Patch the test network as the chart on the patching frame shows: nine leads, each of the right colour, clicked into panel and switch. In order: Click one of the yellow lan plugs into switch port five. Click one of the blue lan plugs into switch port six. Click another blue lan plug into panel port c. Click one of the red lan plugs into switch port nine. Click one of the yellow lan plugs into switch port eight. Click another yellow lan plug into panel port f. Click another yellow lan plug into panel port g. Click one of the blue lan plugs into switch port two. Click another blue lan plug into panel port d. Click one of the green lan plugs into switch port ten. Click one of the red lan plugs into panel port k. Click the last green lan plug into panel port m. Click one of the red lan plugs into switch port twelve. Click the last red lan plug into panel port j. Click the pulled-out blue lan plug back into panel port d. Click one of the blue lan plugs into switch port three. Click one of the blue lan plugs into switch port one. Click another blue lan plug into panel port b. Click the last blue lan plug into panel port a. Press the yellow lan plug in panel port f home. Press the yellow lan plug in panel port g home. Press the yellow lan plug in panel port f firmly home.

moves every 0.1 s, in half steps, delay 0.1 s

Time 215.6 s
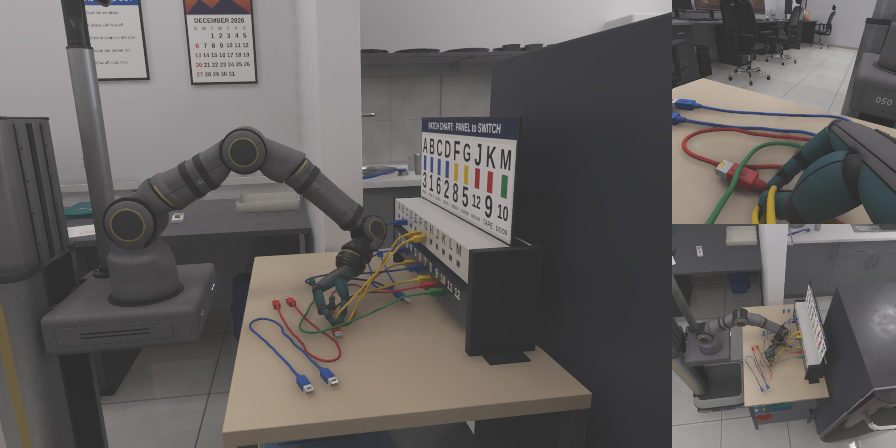C514 R498600449513577437402500481000t514529604i514543604m505538555e456519476

hold
hold
hold
R499502496t499503499i500501500m500500501
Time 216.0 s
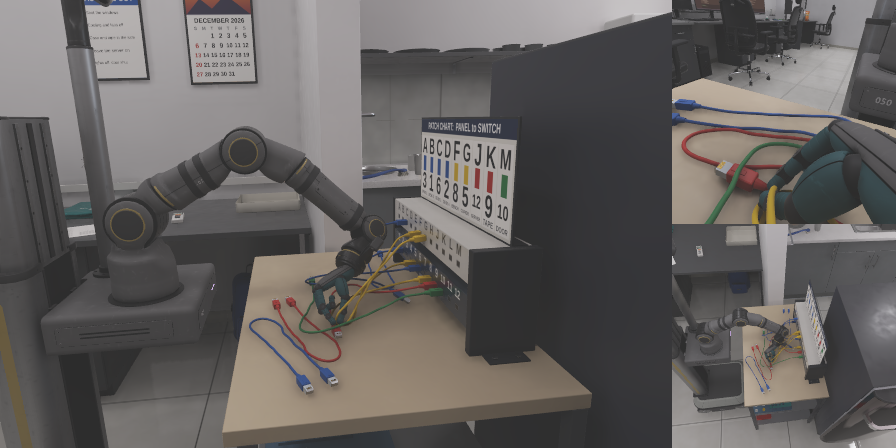C514 R498599449512577437402500481000t514529604i514543604m506537554e456519476

R496506493501500502500t499497500i499508501m500500502
Rt499492500i499514501m500499506
R496506493t499491501i499514501m500500504
Rt499492501m500500502
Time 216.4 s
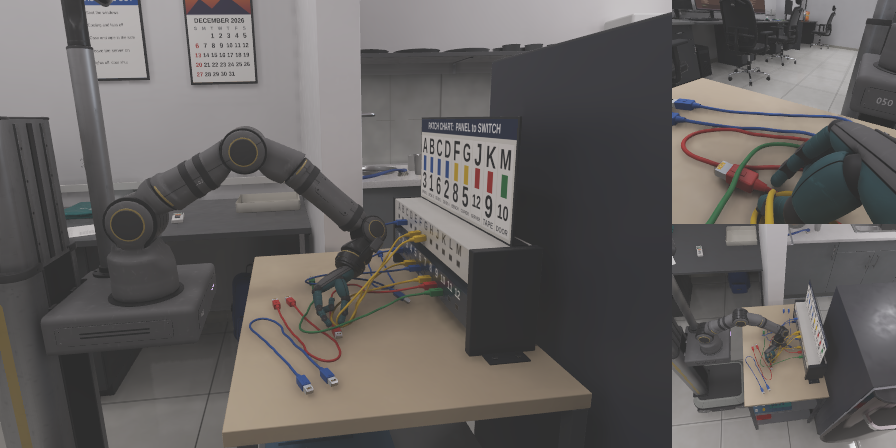C514 R498600448512577437402500481007t514525604i513553605m506537558e456519476

Rm500500502
Rt498495500
hold
Rm500500502
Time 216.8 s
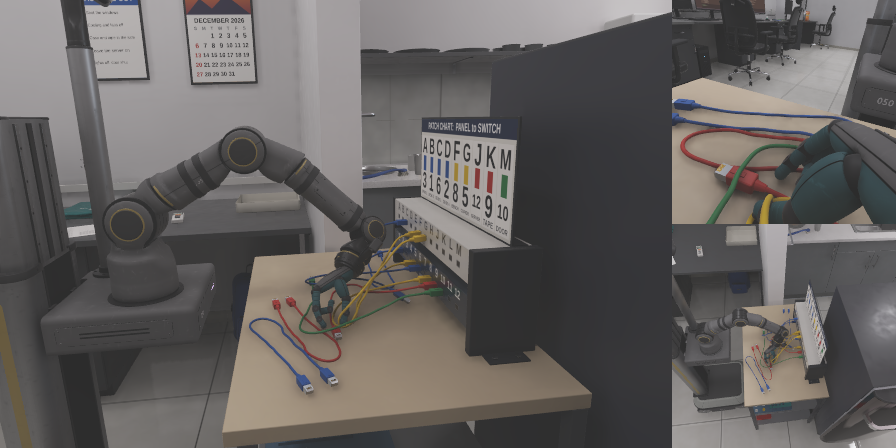C514 R498600448512577437402500481015t514521604i513559605m506537560e456519475

R502504496t497496500
R503502495t497496501
R503502492
R504504486t497497501
R504504480
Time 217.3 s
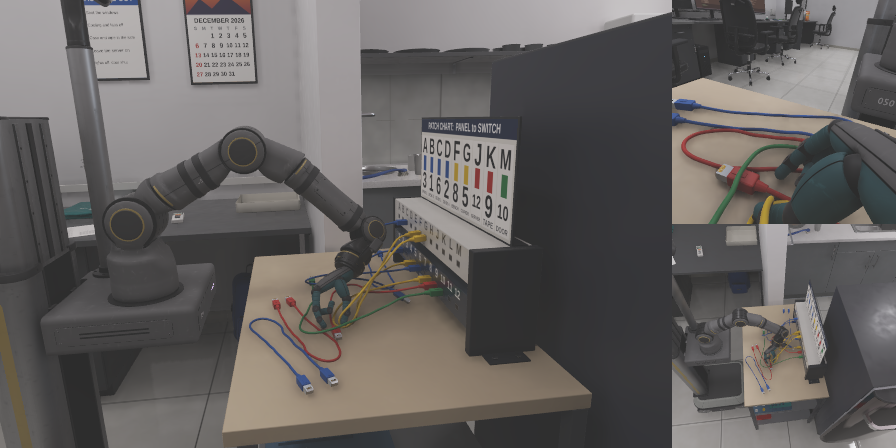C514 R498600447512577437402500481016t513520604i513559605m506537562e456519475

R505504475
R506506471
R505506466
R505506466t499500500
